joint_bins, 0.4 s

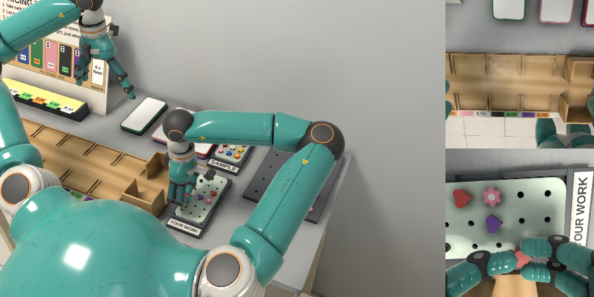R joints 139 45 -77 123 -72 86 106, 350 6 40, 0 -1 -100, -100 -3 0, 2, tips 0 -11 129, 12 9 130, -12 8 130. L joints 159 88 -81 104 -55 115 -33, 427 266 245, 0 0 -100, 0 -100 0, 126, tips 0 75 145, 12 -74 147, -12 -74 147. Torso joints 259. Base. Camera -287 -416 928, 65 33 -69, 45 -89 0

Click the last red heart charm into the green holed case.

123 126 124 130 121 125 130 0 128 128 128 128 128 128 128 128 128 128 128 128 128 128 128 128 255 128 128 128 128 128 128 128 128 128 128 128 128 128
